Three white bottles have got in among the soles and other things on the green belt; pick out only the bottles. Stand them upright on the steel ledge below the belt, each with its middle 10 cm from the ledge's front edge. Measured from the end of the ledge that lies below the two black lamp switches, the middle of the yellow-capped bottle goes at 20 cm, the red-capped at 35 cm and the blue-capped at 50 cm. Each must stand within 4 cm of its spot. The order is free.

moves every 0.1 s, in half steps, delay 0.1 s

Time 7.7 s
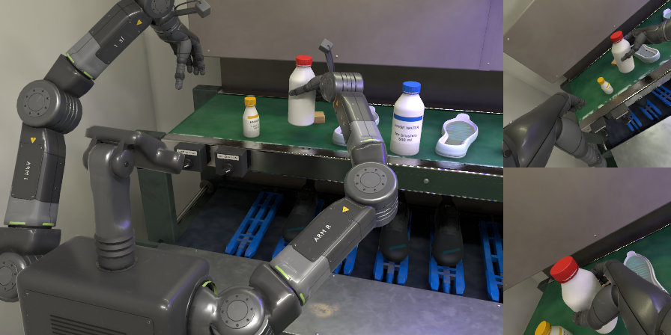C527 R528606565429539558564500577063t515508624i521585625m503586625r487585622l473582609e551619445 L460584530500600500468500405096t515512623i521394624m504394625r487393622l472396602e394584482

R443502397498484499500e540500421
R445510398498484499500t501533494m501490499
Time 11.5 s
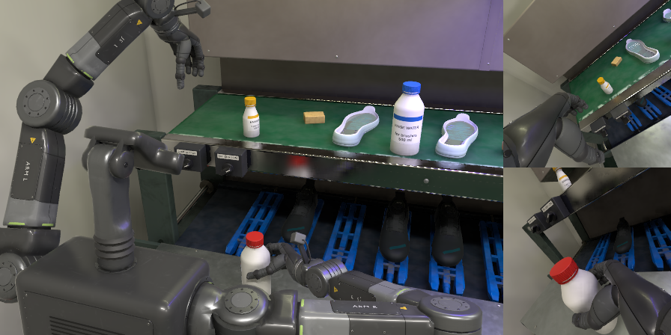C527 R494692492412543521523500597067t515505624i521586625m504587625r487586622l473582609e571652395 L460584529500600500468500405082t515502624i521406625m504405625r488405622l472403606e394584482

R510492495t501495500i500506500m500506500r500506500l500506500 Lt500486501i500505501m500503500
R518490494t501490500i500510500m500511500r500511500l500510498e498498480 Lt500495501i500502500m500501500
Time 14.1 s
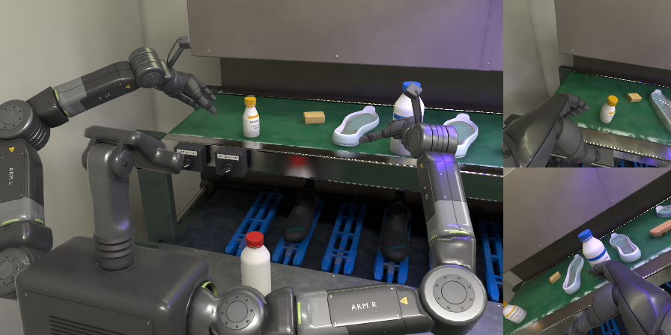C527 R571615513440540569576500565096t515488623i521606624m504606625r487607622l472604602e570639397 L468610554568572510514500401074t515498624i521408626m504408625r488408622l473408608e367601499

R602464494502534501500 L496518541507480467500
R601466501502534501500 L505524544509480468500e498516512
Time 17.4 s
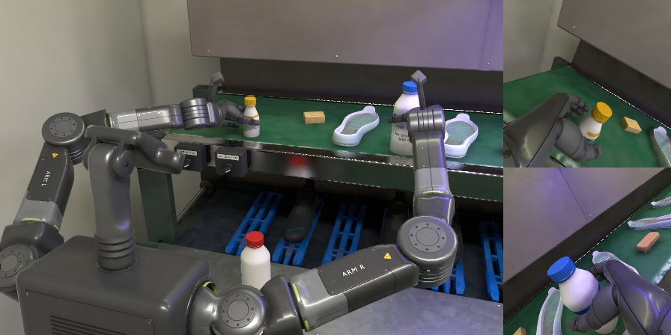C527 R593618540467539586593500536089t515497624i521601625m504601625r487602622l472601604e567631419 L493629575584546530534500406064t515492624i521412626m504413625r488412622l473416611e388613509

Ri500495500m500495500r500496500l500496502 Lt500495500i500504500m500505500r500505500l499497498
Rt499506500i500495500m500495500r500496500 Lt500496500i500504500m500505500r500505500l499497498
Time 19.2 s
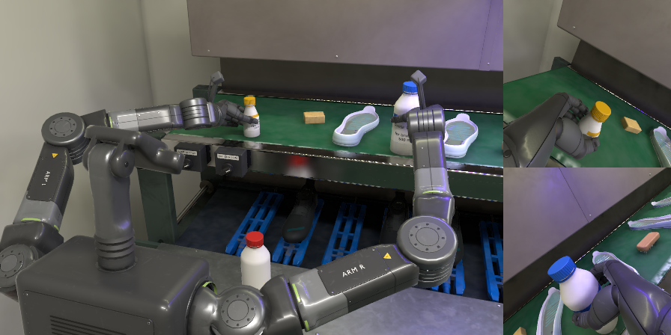C527 R594618540467540586593500536063t515506624i521584625m504585625r487585621l472581609e567631419 L493628575584546530534500406038t516481624i521429625m504428625r487430622l472411609e388612509

R495430496 L494434498t500479495i500513497m501507498l500499500
R494442495 L494446498t500475494i500515496m501508498l500499500
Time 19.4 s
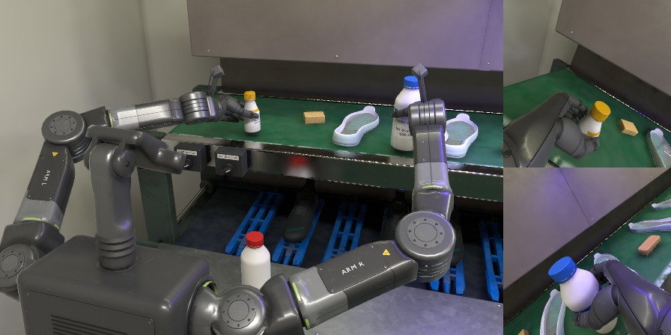C527 R594613540467539586593500536063t515506624i521584625m503585626r488585621l472581609e566629421 L493623575584546530534500406038t516481624i521429625m503428625r487431622l472414610e388611508

R495468496 L496470499t500472493i499516496m500509498r501505499l500501500
R497488497 Lt500469491i499518495m500510497l501500500
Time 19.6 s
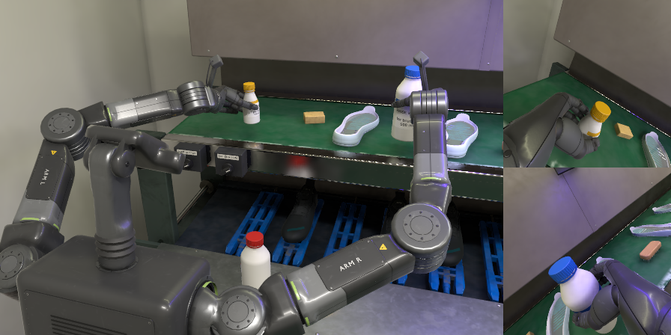C527 R593607540467539586593500536063t515506624i521584625m503585626r487585622l472581609e565627423 L493617574584546530534500406038t516482624i521429626m504428625r487431622l472411609e389609506

hold
Lr501506498l500499500
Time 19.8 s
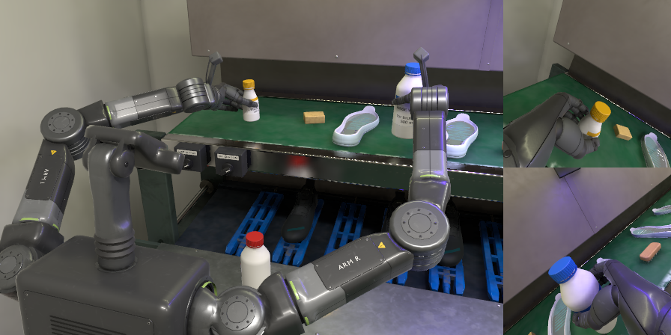C527 R593606539467539586593500536063t515506624i521584625m503585626r487585622l472581609e564626423 L493616575584546530534500406038t516482624i521429625m503428626r487431622l472413610e389609506

hold
Ll500499500
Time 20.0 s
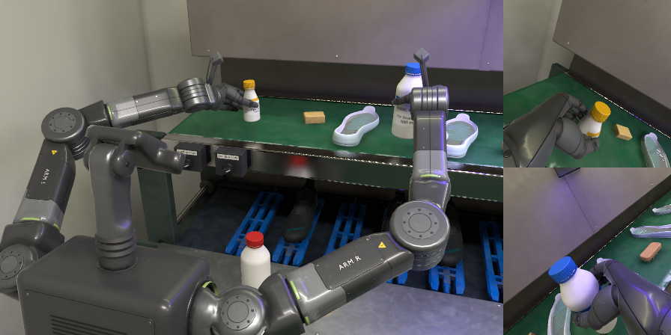C527 R594606540467539586593500536063t515506624i521584625m503585626r487585622l472581609e564626423 L493617575584546530534500406038t516481624i521430625m503428625r488431622l473411609e389609506

R495494496 L495496496
R495494496 L494496495
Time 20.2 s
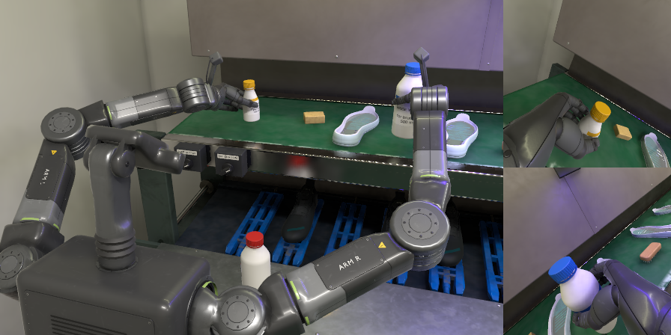C527 R593606540467539586593500536063t515506624i521584625m503585626r487585622l472581609e564626423 L493617575584546530534500406038t516482624i521430625m503428625r488431622l472412610e389609506

R495494496
hold
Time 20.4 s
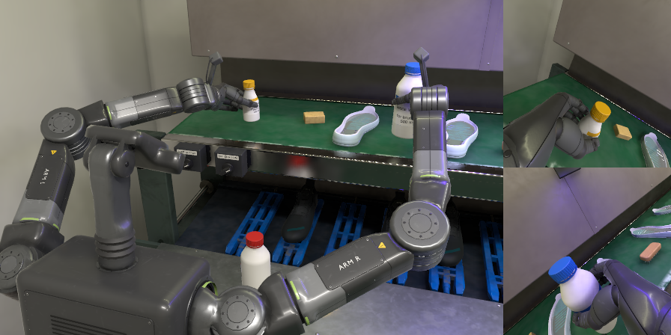C527 R593606539467539586593500536063t515506624i521584625m503585626r487585622l472581609e564626423 L493616575584546530534500406038t516482624i521430625m503428625r488431622l473412609e389609506

R495494496
hold
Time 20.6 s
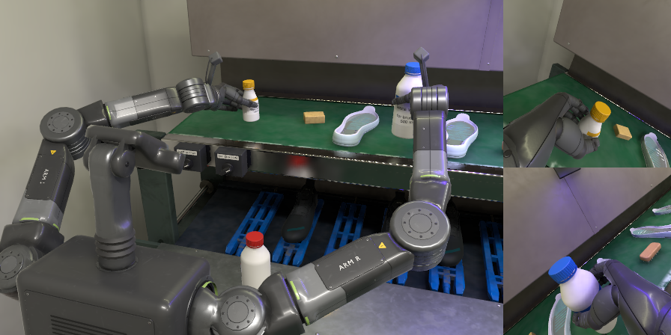C527 R593606539467539586593500536063t515506624i521584625m503585626r487585622l472581609e564626423 L493616574584546530534500406038t516482624i521430625m503428625r488431622l473412609e389608506

R494494495
R483492480500492500500 L484496479500508500500e477494496
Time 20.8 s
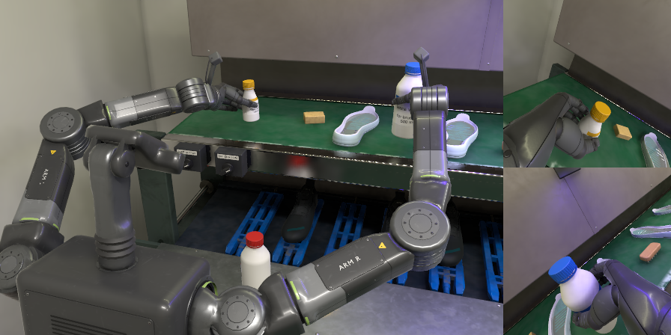C527 R593606539467539586593500536063t515506624i521584625m503585626r487585622l472581609e564626423 L493616574584546530534500406038t516482624i521430625m503428625r488431622l473412609e389608506

R468492457500484500500t504534495i499482498m501490498e511506459 L466496453500518500500
R452490433500476500500 L448494428500526500500
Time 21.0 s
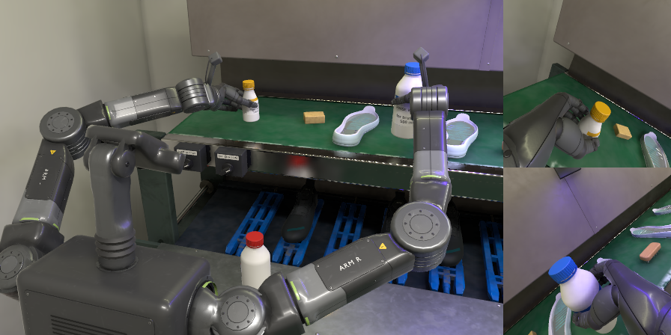C527 R592606538466539585593500537063t515506624i521584625m503585626r487585622l472581609e565627422 L492617573584546529533500405038t516482624i521430625m503428625r488431622l473412609e387608506

R439490420500470500500 L440494413500532500500
R433498418500468500500 L438494409500534500500
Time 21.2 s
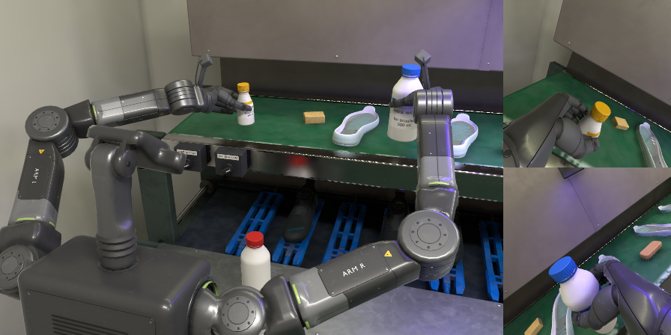C527 R588605532459539583590500544063t515506624i520584625m504585625r487585622l472581609e567628415 L488616566586546522525500403038t516482624i521430625m503428625r488431622l473412609e378607505

R435508419500468500500 L440496410500536500500
R434518420500468500500 L441500408500536500500e408518482
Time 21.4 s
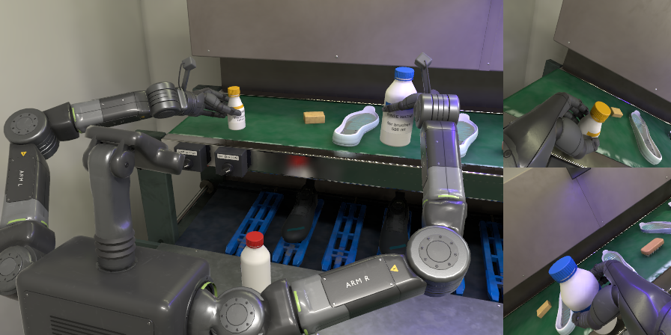C527 R581605523451539578584500554063t516506624i520584625m504585625r487584622l472581609e569631409 L482616557588546512513500401038t516482624i521430625m503428625r488431622l473412609e368608504

R432526422500470500500 L441502406500538500500
R431534426500472500500 L439510404500538500500
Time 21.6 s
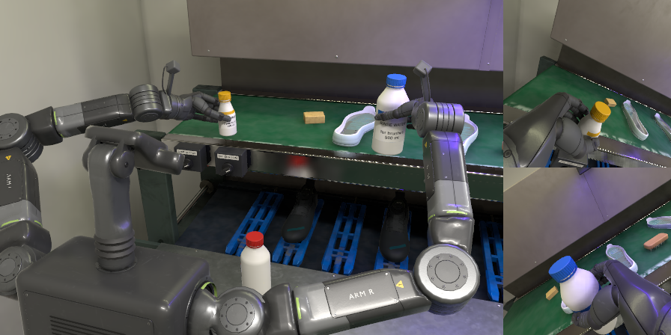C527 R575607515443539572578500562063t516506624i520584625m504585625r487584622l472581609e570635402 L476616547589546501501500400038t516482624i521430625m503428625r488431622l473412609e358610503

R433542430500474500500 L441520408500538500500t499469491m501510497r500505499
R434554436498478499500 L446536412500538500500
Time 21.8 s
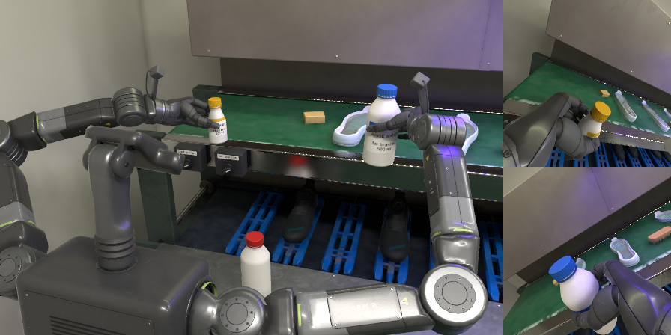C527 R568610507436539567572499569063t516506624i520584625m504585625r487584622l472581609e570639395 L471617537588545490488500401038t516482624i521430625m503428625r488431622l473412609e350613501

R436562443497482500500 L450546416500536500500e439550485
R440570450499486502500 L458562423500534500500e445550485
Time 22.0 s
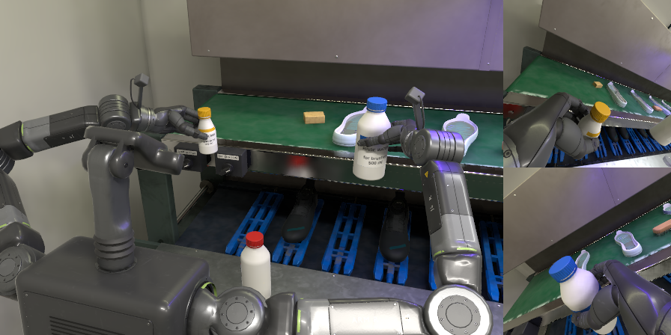C527 R561616501431539562567499575063t516506624i520584625m504585625r487584622l472581609e570644388 L465620528586545479476500403038t515482624i521430625m504428625r487431622l473412609e342618499

R442578454500490500500t501535494 L464576431500532500500
R445584459500492500500 L474592444499528502500
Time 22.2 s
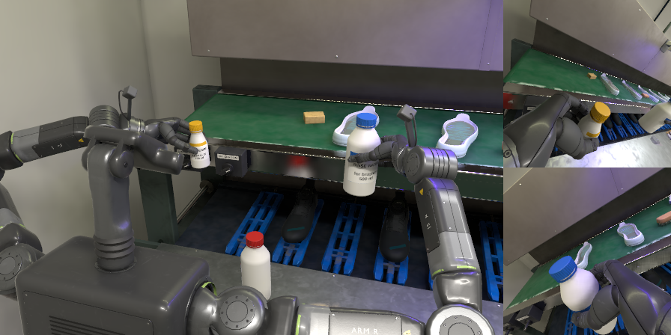C527 R555623495428539558563500578063t516506624i520584625m504585625r487584622l472581609e569648382 L461626519584545469465501406038t515482624i521430625m504428625r487431622l473412609e336623497

R449586467 L481598455499524502500
R451590472 L487606466500520500500
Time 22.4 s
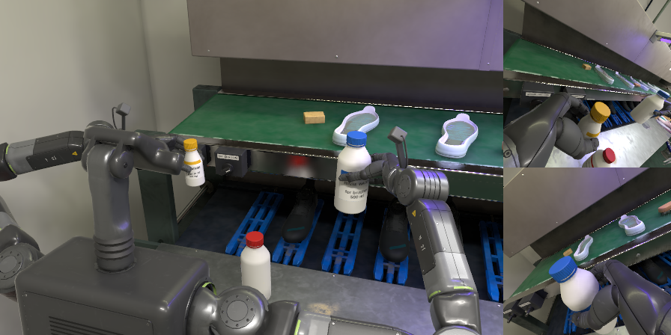C527 R550632491427539556561499579063t515506624i520584625m504585625r487585622l472581609e567651375 L458635513580546461456500410038t515482624i521430625m504428625r487431622l473412609e332629497

R452592473e477528449 L494608474500518500500e489544507
R452592473e476526454 L500612482500514500500e499542507
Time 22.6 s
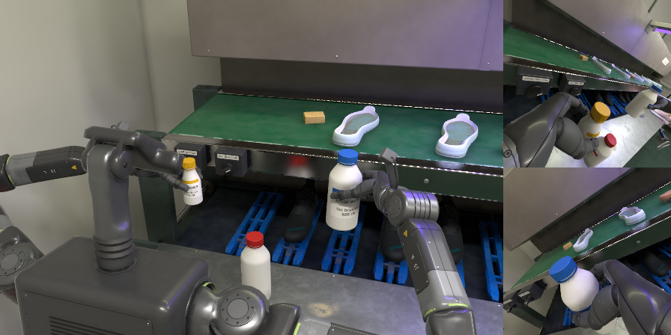C527 R545641488427539556560500580063t515506624i520584625m504585625r487585622l472581609e565654369 L457646509577546455449500414038t515482624i521430625m504428625r487431622l473412609e330635497

R455592475e475522458 L503610487500512500500e505542512
R458592478e475512461 L502610488500510500500e505542512
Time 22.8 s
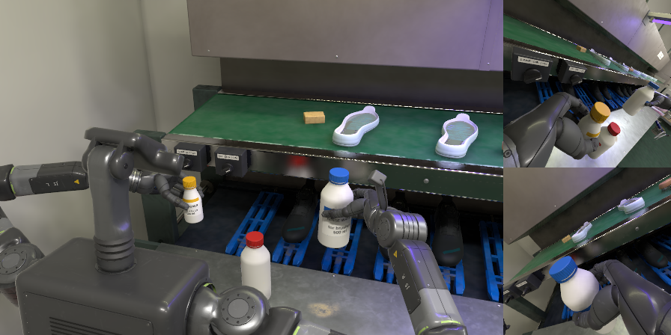C527 R540651486427539556560500580063t515506624i520584625m504585625r487585622l472581609e562657364 L457657507574546451445500417038t515482624i521430625m504428625r487431622l473412609e330639498

R463598479e479508466 L501612490500508500500e510540513
R467600480e485504471 L499612492500506500500
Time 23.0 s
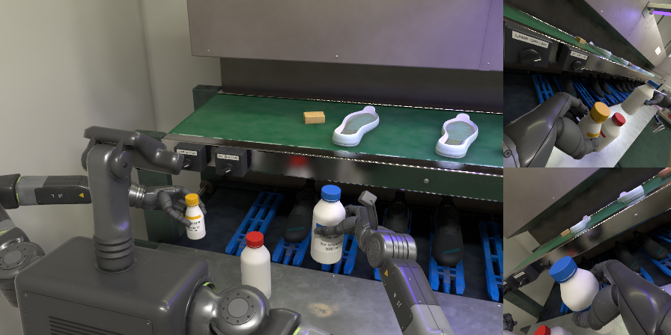C527 R536660483426539556560500580063t515506624i520584625m504585625r487585622l472581609e560658360 L457669506572546448442500419038t515482624i521430625m504428625r487431622l473412609e331643499

R473596482e490502481 L501608493500506500500
R479592485e495500490 L499602492
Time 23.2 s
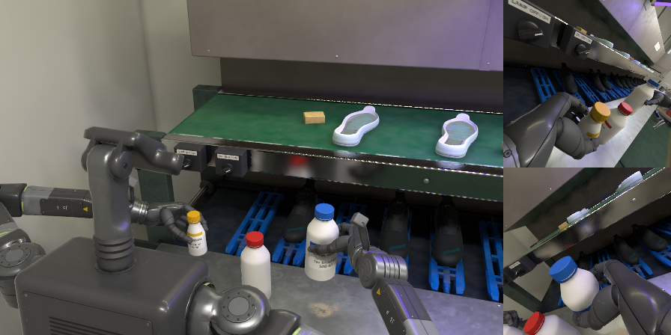C527 R533671481426539556560500580063t515506624i520584625m504585625r487585622l472581609e558659357 L458680505571546447440500420038t515482624i521430625m504428625r487431622l473412609e332648500

R486582488e498502499 L498590493500502500500e509556505
R491566492 L497572495e501558498
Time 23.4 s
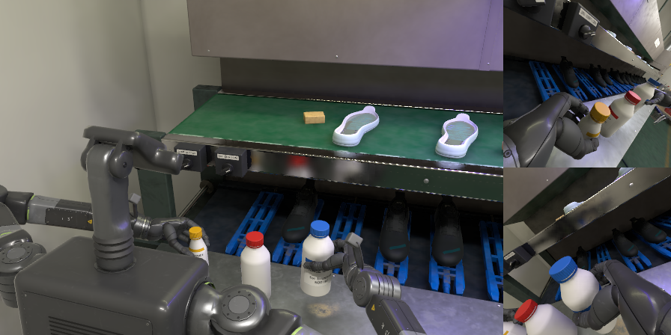C527 R531681480426539556560500580063t515506624i520584625m504585625r487585622l472581609e557659356 L458691504570545445439500421038t515482624i521430625m504428625r487431622l473412609e334652502

R495550496 L496554499e500552494
R497526497 L497530500e501530496
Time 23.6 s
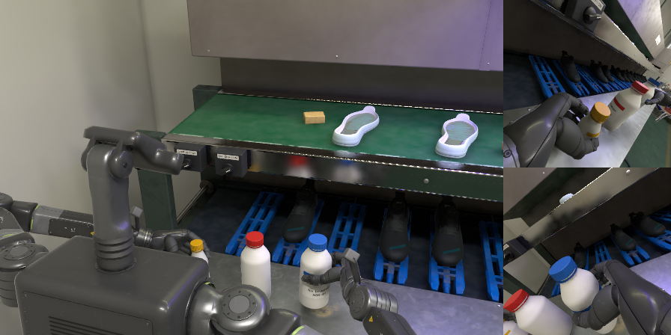C527 R530689479426539556560500580063t515506624i520584625m504585625r487585622l472581609e557659356 L458699503570545445438500421038t515482624i521430625m504428625r487431622l473412609e334658502

Le501514498
R500498497
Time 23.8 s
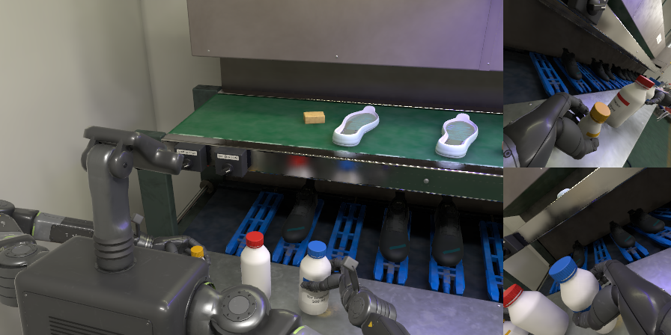C527 R530692479426539556560500580063t515506624i520584625m504585625r487585622l472581609e558660356 L458703503570545445438500421038t515482624i521430625m504428625r487431622l473412609e334662501

hold
hold
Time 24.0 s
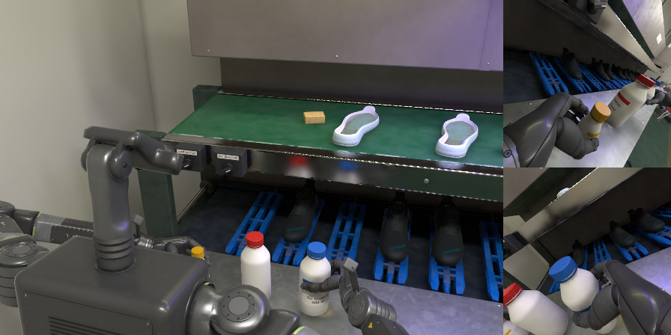C527 R530693479426539555560500580063t515506624i520584625m504585625r487585622l472581609e557661356 L458703503570545445438500421038t515482624i521430625m504428625r487431622l473412609e334662501

Rt501521498i500489499m500494499r501497500 Lt500481496i499510498m501506498r501504499l500499500
R499494502t500504500i500498500m500499500r500499500 L497498500t500497500i500502500m500501500r500501500l500499500
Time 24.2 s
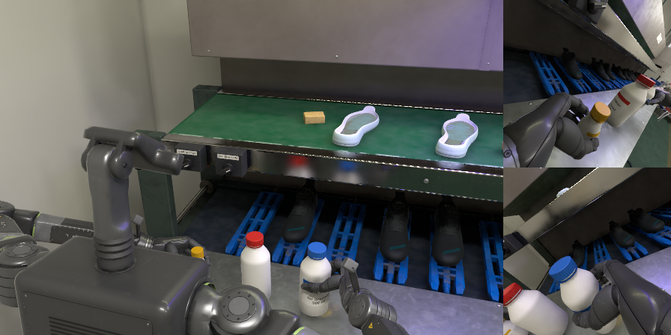C527 R530693479426539555560500580063t515506624i520584625m504585625r487585622l472581609e557661356 L458703503570546445438500421038t515482624i521430625m504428625r487431622l473412609e334662501

Rt500499500i500501500m500501500r500501500l500501500 L497496500t500501500i500499500m500499500r500499500
R497492500t500499500i500502500m500502500r500502500l500502500 L498494499t500501500i500499500m500498500r500498500l500499500
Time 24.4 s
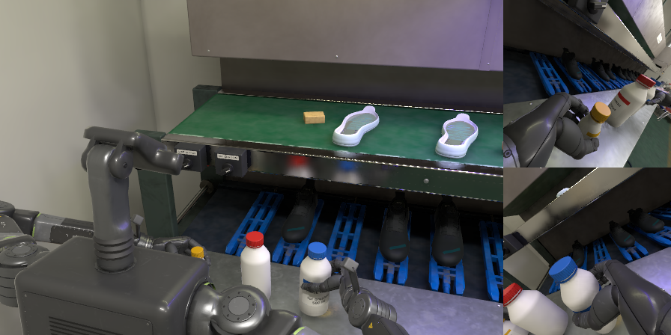C527 R530692479426539555560500580064t514505624i520585625m503586625r487585622l472581609e557661356 L458703503570546445438500421039t515482624i521429626m504428625r487431622l473411609e334662501

R500492497t501499500i500502500m500502500r500503500l500503500 L497494500t500501500i500498500m500498500r500497500l500498499
R502494494t501499500i500503500m500503500r500503500l500503500 L495492503t500502500i500497500m500497500r500497500l500497499
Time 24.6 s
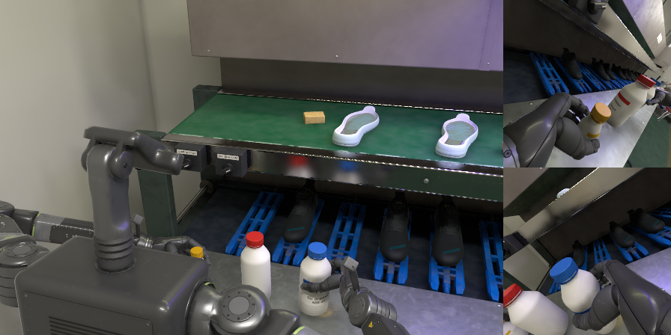C527 R530692479426539556560500580068t514503624i520586625m503587625r487586622l472581609e558660356 L458703503570546445438500421042t515484624i521428626m504427626r487429622l473411609e334662501

R517492486t501494500i500507500m500507500r500507500l501507500 L483488514t500506500i500491500m500493500r500490500l500493497
R531484476t501490500i500511500m500511500r500511500l501513497 L469480524t500510500i500487500m500488500r500485500l500489495
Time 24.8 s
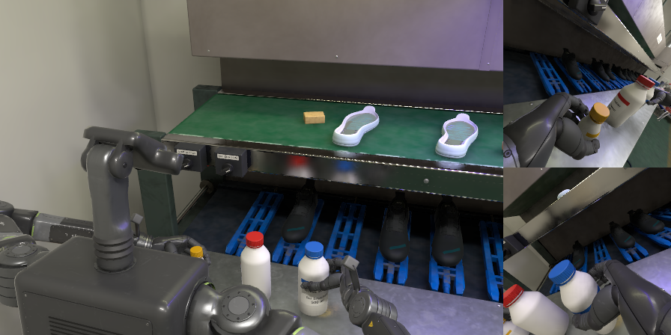C527 R530691478426539555560500580069t514503624i520588625m503588625r487588622l472584609e557661356 L457703503570546445438500421044t515485624i521427626m504425626r487428622l472410609e334662501

R547472463t501487499i500512500m500515500r500516500l500515495 L451468537t500513500i500484500m500485500r500483500l500489495
R557462454t500489499i500510500m501512500r501511500l500511495 L441456545500502500500t500516500i500483500m500483500r500483500
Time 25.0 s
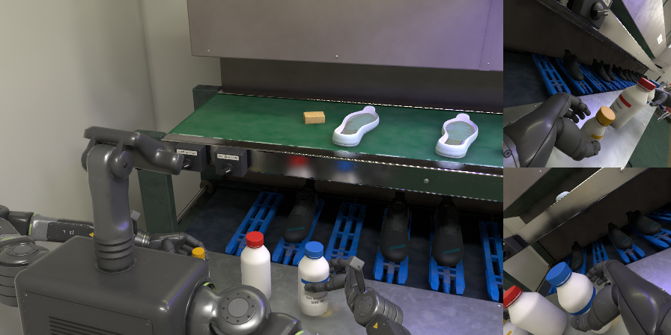C527 R533690476427539556560500580080t515498624i520593625m503594626r487593622l472590609e554665352 L455701506570546445438500421055t515489624i521420626m504420626r487420622l473406607e331664498

R564452449r501507500 L437446549t500515499i500485500m500482499r500483499
R561444452i501504499r500504500l499506497 L440438546t500514498i500485498m500484499r500484499l499496498
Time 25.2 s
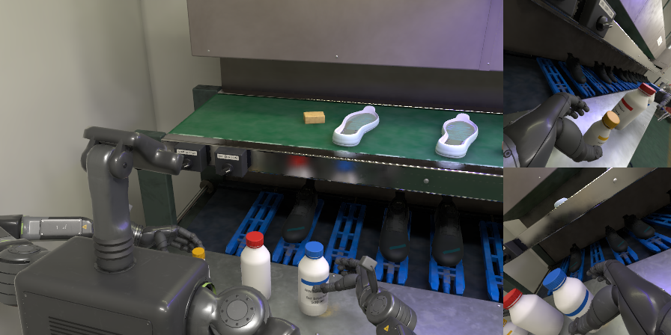C527 R539687472427539556560500580096t515490623i520601625m504603626r487603622l472598605e549669348 L449697510570546445438500421074t515498625i521409626m504409626r487409622l473399604e326665494

R551444462l499505497 L451440540
R540452471 L463450532
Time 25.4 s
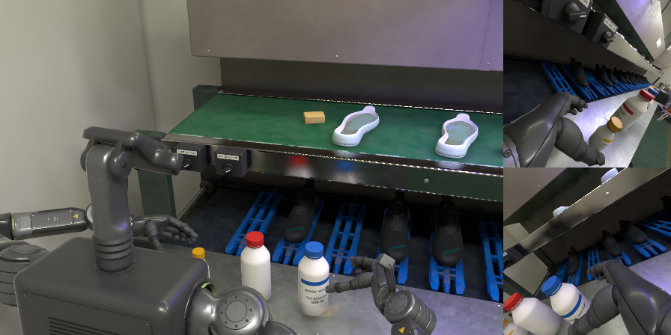C527 R545681467427539556560500580096t515488623i521604625m504606626r488606622l473600605e546672345 L443691515570546445438500422094t515507624i521399626m504398625r487398622l472397603e323664490

R521472484i500501500 L480470517
R507488495
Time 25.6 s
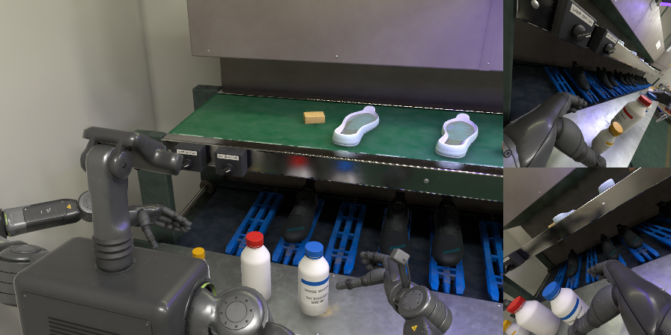C527 R550676463427539556560500580096t515487623i521605624m504606626r487607622l472602604e545672345 L438686518570546445438500422096t515512623i521395624m504394625r487394621l472396602e321663489

L499498502
hold
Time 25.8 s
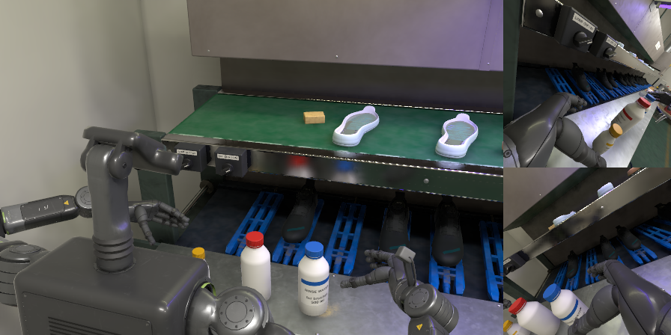C527 R551675463427539555560500580096t515487623i521606624m504606626r487607622l472601604e545672344 L437684519570546445438500422096t515512623i521394624m504394625r487393621l472395602e321662488

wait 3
R503500503 L503502503
R503502505 L505502504
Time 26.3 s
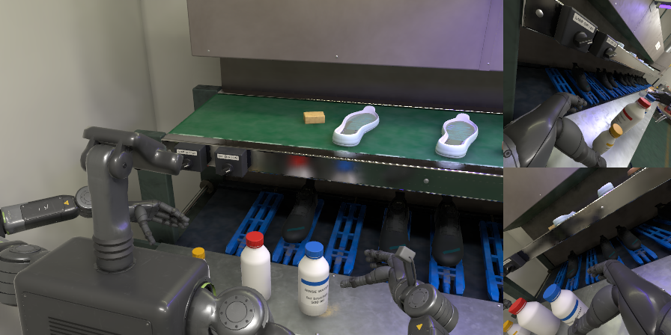C527 R551675463426539555560500580096t515487623i521606624m504606626r487607622l472601604e545672344 L438684519570546445438500422096t515512623i521394624m504394625r487393621l472395602e321662488

hold
hold
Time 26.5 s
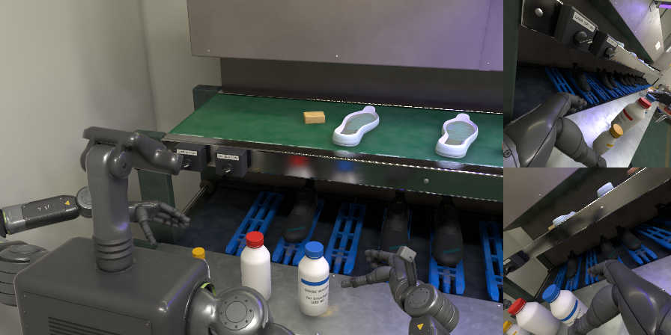C527 R551675463426539555560500580096t515487623i521606624m504606626r487607622l472601604e545672345 L438684519570546445438500422096t515512623i521394624m504394625r487393621l472395602e321662489

hold
hold
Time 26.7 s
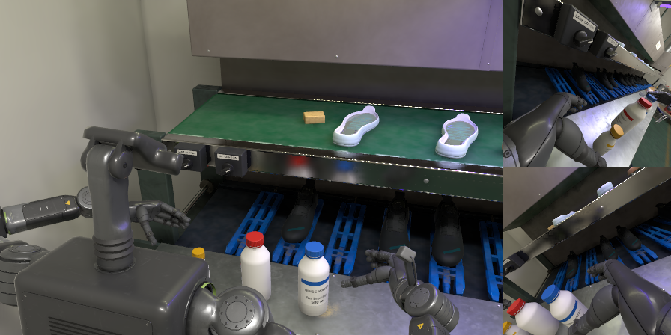C527 R551675463426539555560500580096t515487623i521606624m504606626r487607622l472601604e546672345 L438685519570546445438500422096t515512623i521394624m504394625r487393621l472395602e321663489

hold
hold
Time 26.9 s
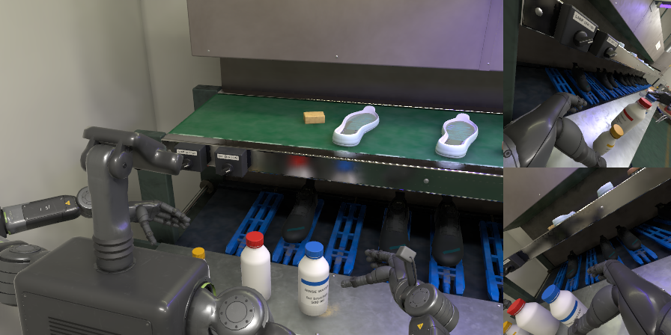C527 R551675463426539555560500580096t515487623i521606624m504606626r487607622l472601604e546672345 L438684519570546445438500422096t515512623i521394624m504394625r487393621l472395602e321662489

hold
hold
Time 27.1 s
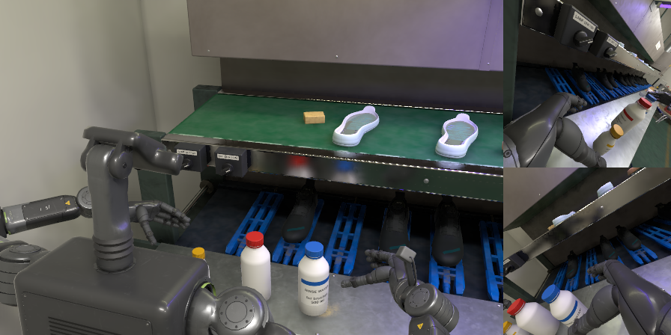C527 R551675463426539555560500580096t515487623i521606624m504606626r487607622l472601604e545672345 L438684519570546445438500422096t515512623i521394624m504394625r487393621l472395602e321662489

hold
hold
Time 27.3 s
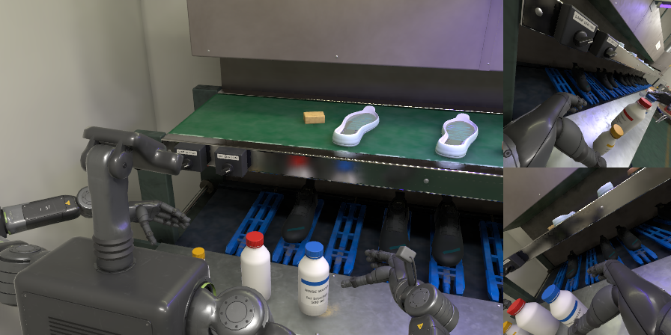C527 R551675463426539555560500580096t515487623i521606624m504606626r487607622l472601604e545672345 L438684519570546445438500422096t515512623i521394624m504394625r487393621l472395602e321662489

hold
hold
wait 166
done
